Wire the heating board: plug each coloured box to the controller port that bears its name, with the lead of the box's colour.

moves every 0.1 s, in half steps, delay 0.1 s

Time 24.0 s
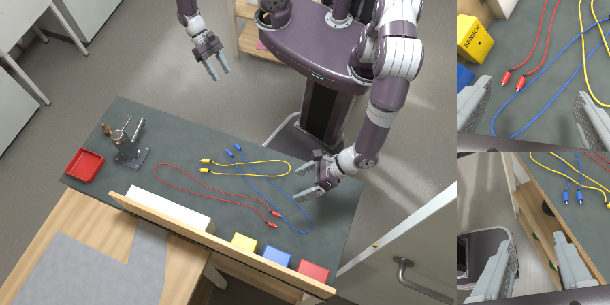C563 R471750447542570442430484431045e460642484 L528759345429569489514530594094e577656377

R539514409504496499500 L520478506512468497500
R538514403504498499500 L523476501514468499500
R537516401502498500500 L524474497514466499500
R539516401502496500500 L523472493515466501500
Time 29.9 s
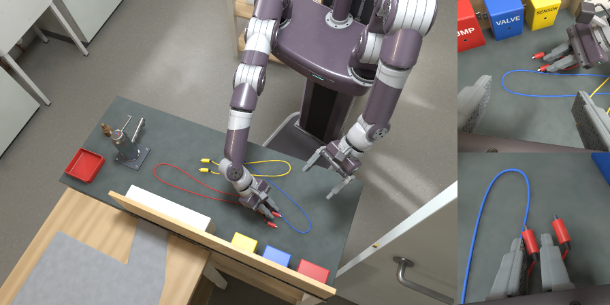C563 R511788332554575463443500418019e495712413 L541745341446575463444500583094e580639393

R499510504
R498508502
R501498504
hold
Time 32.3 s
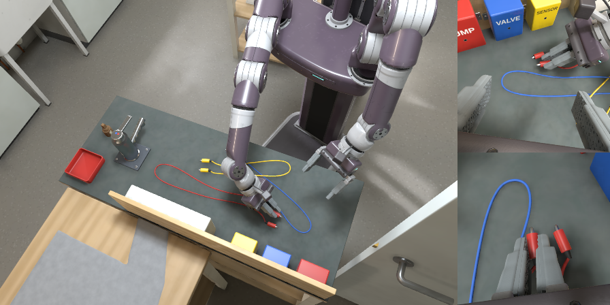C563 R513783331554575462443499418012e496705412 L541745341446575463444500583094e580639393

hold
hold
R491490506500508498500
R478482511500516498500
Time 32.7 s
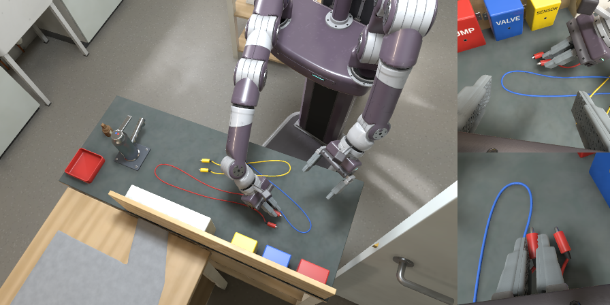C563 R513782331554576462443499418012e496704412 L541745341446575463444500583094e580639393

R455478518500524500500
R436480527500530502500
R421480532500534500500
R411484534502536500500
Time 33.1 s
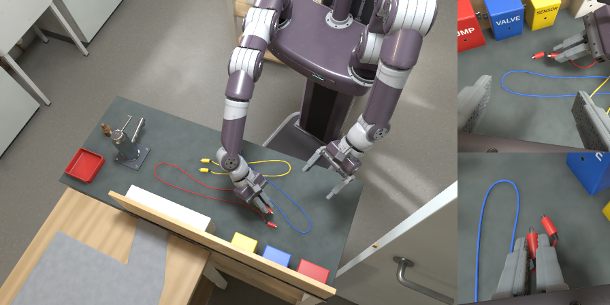C563 R505779334547575454431499428012e493692413 L541745341446575463444500583094e580639393

R406486536502536500500
R406488536500534502500
R404488538500536502500
R404490538500536500500
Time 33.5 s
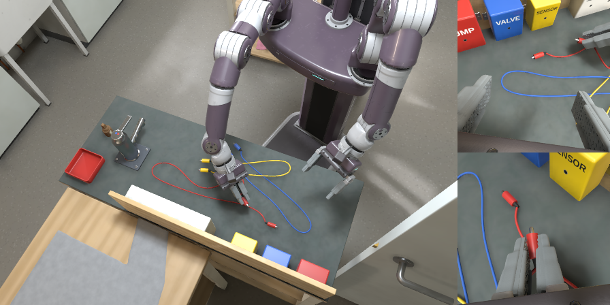C563 R485776341534575443414500448012e484682417 L541745341446575463444500583094e580639393

R402492537500536500500
R401492535500536500500
R402494537500536500500
R400494537500536500500
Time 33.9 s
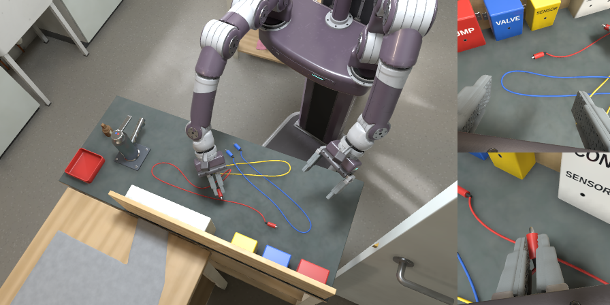C563 R464774348518575436404500473012e476678423 L541745341446575463444500583094e580639393

R400496537500538502500
R401496535500538502500
R403496532500536500500
R402498530500536500500
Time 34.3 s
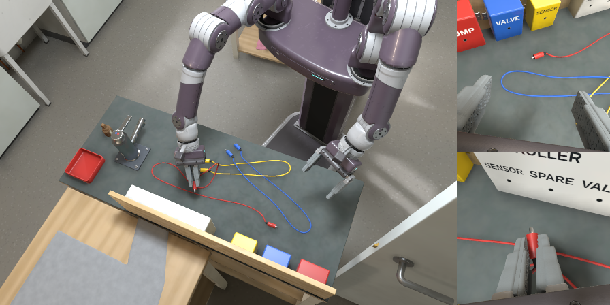C563 R443774355501575434400500499012e469677428 L541745341446575463444500583094e580639393

R402500528500536502500
R406502527500538502500
R418502520500534502500
R435504511498528502500
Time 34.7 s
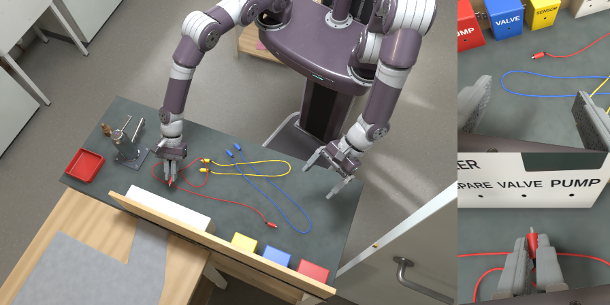C563 R422774361484575436403501525012e463679433 L541745341446575463444500583094e580639393

R457506501498522502500
R475506497500516500500
R491502496
R498498498
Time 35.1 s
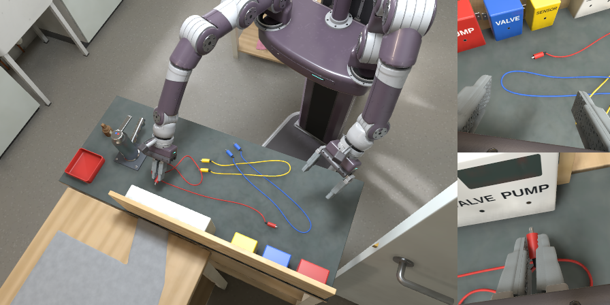C563 R412776362473575440409501541012e462683433 L541745341446575463444500583094e580639393

R502496500498500502500
R502498502
hold
hold
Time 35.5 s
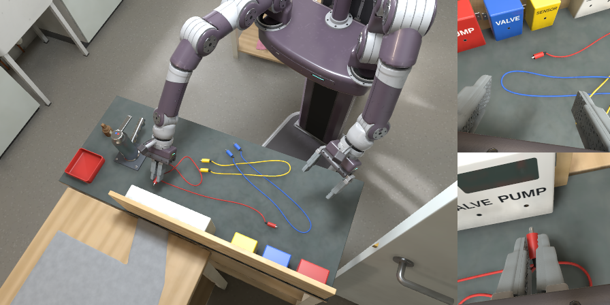C563 R411776361472575440409500542012e462684433 L541745341446575463444500583094e580639393

hold
hold
R503498503
R505498503
hold
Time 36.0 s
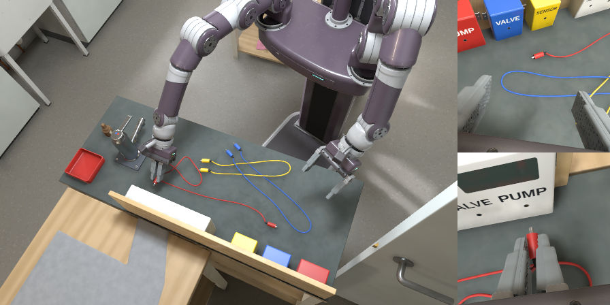C563 R411776361472575440409500542012e462684433 L541745341446575463444500583094e580639393

hold
hold
R498506492502500500500
R494514483
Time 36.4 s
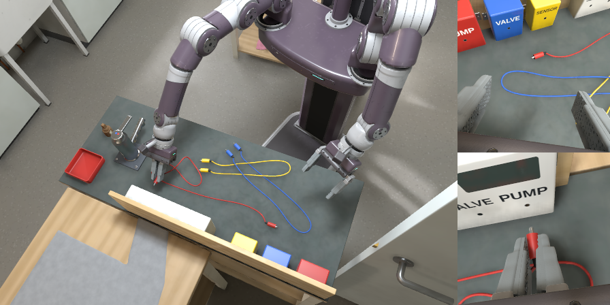C563 R412776361472575440409500542012e462684433 L541745341446575463444500583094e580639393

R493516477
R492512475
R492506475
R491500477
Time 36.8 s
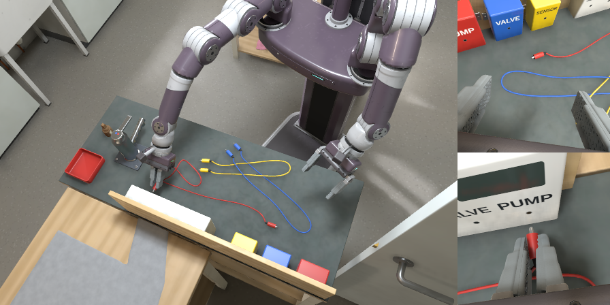C563 R410780356473576441409500542012e462691431 L541745341446575463444500583094e580639393

R493498485
R494498491
R496498491
R496498491
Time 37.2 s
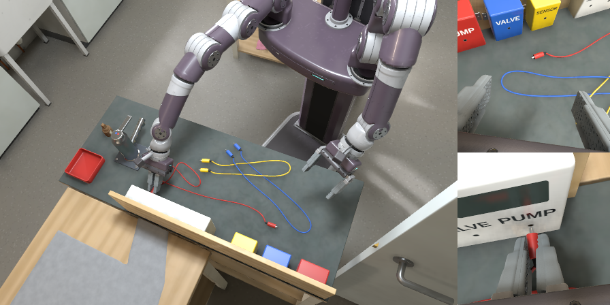C563 R408780353473576441409500542012e463696430 L541745341446575463444500583094e580639393

R496498491
R495498489498500500500
R492496483
R491496479
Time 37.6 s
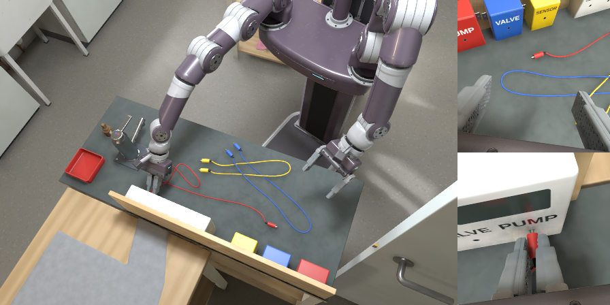C563 R408780351473576441409500542012e463700430 L541745342446575463444500583094e580639393

R488496476
R488494472
R488492476
hold
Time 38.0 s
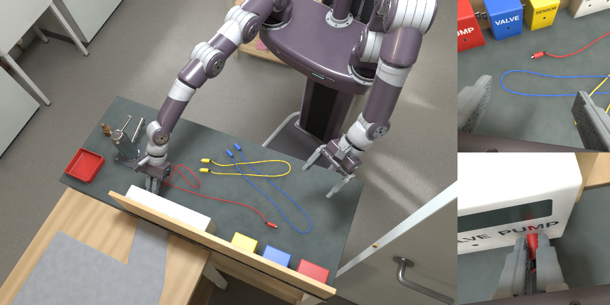C563 R407780350474578443409501541012e464707430 L541745342446575463444500583094e580639392

hold
R492488481
R495490487493500504500
R499492496
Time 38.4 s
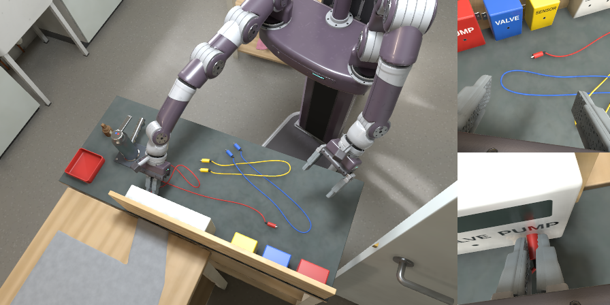C563 R407780350475578442409501541012e464708430 L541745342446575463444500583094e580639392

R502494500
R503494503
R503494503
hold
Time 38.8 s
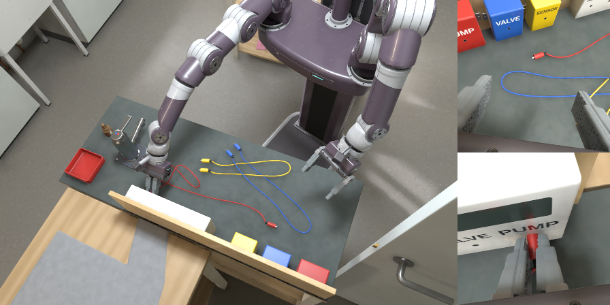C563 R407780350474576440409501541012e463702430 L541745341446575463444500583094e580639392

hold
hold
R501494496
R497494488
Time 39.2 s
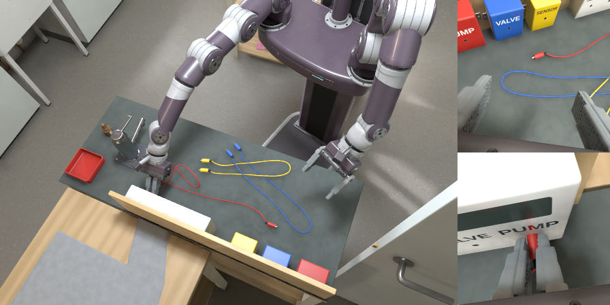C563 R407780350474576440409501541012e463702430 L541745341446575463444500583094e580639393

R493492479
R490492476
R488490476
R489488478493502506500
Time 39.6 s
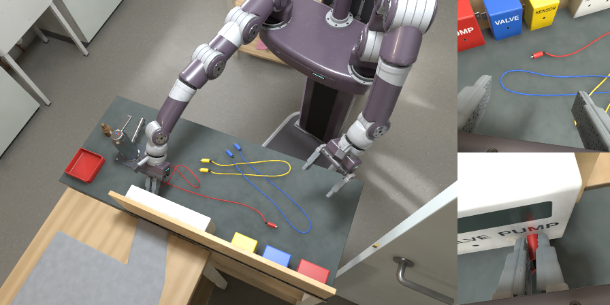C563 R407780350475578443409501541012e464710431 L541744342446575463444500583094e580639393

hold
R492492481
R492494481
R494498481
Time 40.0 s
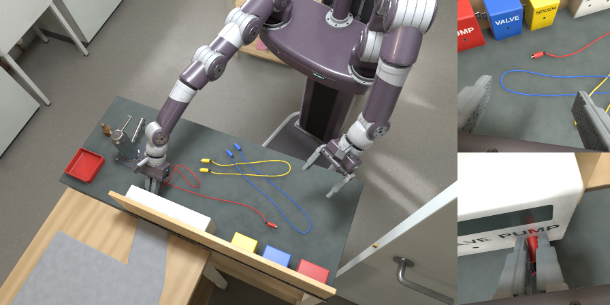C563 R407780349475578443409501541012e464712431 L541745342446575463444500583094e580639392

R497496486493500504500
R502494500
R503494505
R506494509498502502500
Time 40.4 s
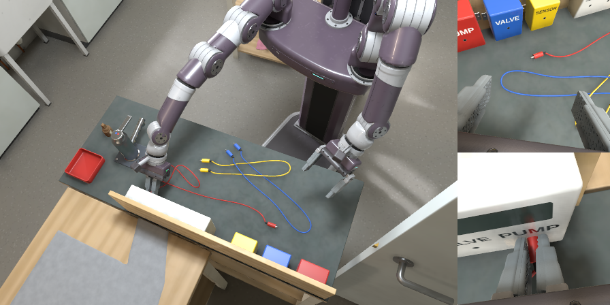C563 R407780349474576440409501541012e463707430 L541745341446575463444500583094e580639392

R506494509
R506494509500500500500
hold
hold
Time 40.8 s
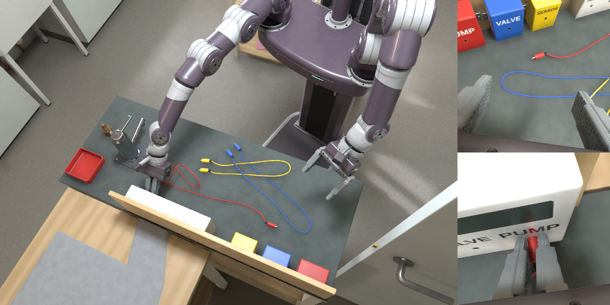C563 R407780349473575440409500542012e463702430 L541745341446575463444500583094e580639393

R505498505500500500518 L503500503503494495460
R505498503502500500522 L500504502506488490460
R506492507 L495508497511482485460
R508486517 L490514492515476484500
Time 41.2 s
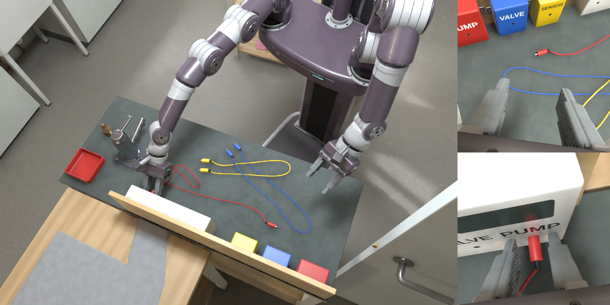C563 R407780350473576441409500542034e463703430 L541746341451579462439500579054e579638393

R510478526 L486516491516472482500
R514470534 L486518493517468484500
R517466541 L484520493515466486500
R523464546 L481520490514466489500
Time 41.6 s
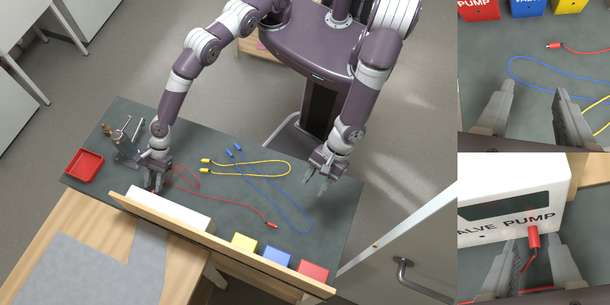C563 R409775354473575440409500542034e463692430 L538750339469588464424500565046e572638392

R523468548502500498500 L477522489508464492500
R524474552 L474522485505462497500
R529476565 L475522487502460500500
R535472580 L474522485500460500500
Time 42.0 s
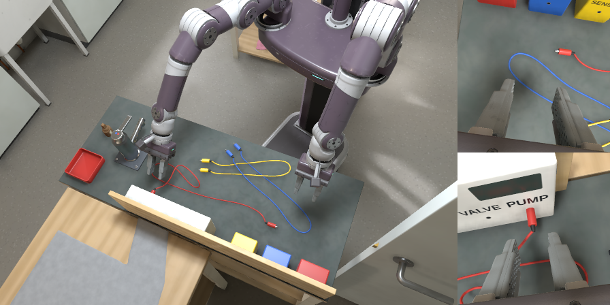C563 R413769364473576440409500542034e463677433 L533755336484592464409500542046e565643389

R537470592502502500500 L474522485496460501500
R540470594 L474522485496462501500
R540470596 L474524485496462501500
R540472594500500498500 L474524483494460501500
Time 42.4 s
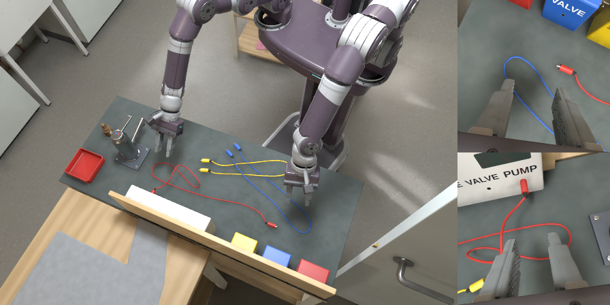C563 R420762382471575441410500543034e464662441 L527760333495591460401501514046e560653391

R538472594 L474524483492460502500
R538472594502502498500 L474524485492462502500
R538472594 L475524487494462499500
R536472594 L476524485492462500500
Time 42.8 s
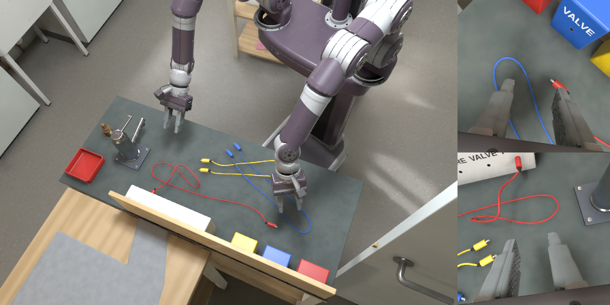C563 R427756402471576441410500544034e465650451 L521766329507589456401500485046e552663390

R536472594 L476524485491462498500
R535472593500502500500 L477524487491462498500
R533476583 L479524488491462498500
R530478571 L478526486489462496500
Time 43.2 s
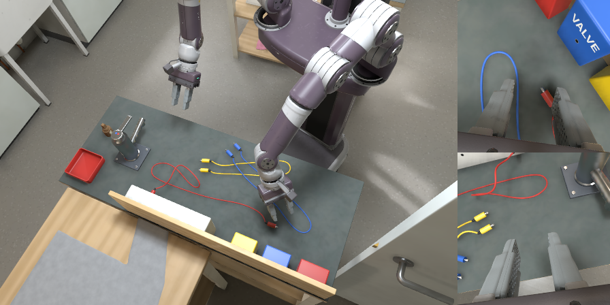C563 R434751421470576442411500545034e468641463 L516771326522587455410501457046e544674387

R522484552 L480524486490464494500
R514490536500500498500 L481526488490464494500
R508494519e509496514 L483526489490464494500e478542493
Re506500507 L486526491490464494500e466584485
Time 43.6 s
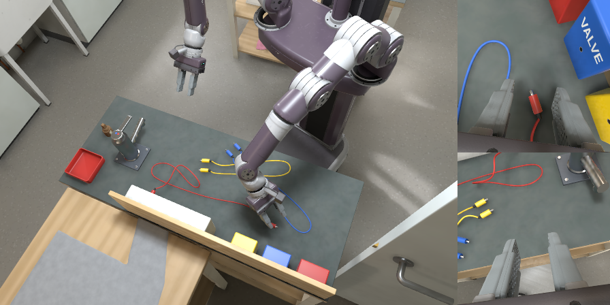C563 R437748431470575442411500546034e469637471 L511777324538582457425501434046e535688384

L490522492492466494500
L493520497494470493500
L498514500495478495500
L502510502497486497500
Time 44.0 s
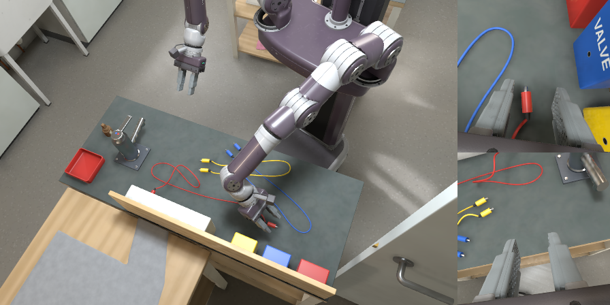C563 R437748431471576442411500545034e470637472 L509782323551578464442501418046e529704381

L504504501
hold
hold
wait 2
R502498500 L504498499
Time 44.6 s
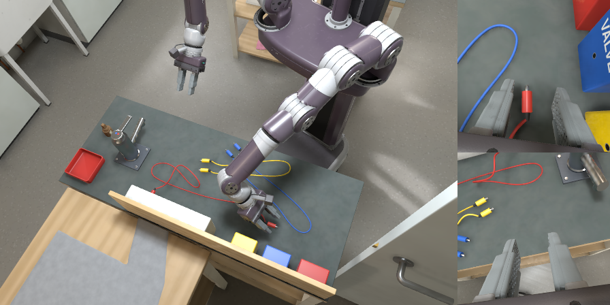C563 R437748431471576442411500545034e470637472 L509783323553577466445500416046e528709380

L506498499
hold
hold
hold
L501500504500500500483
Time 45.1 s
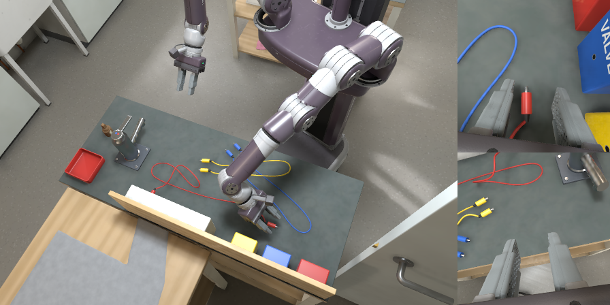C563 R437748431471576442411500545034e470637472 L509783322553577466445500416046e528709380

L499502506
L498504509498500500500
L498506509
L500506508
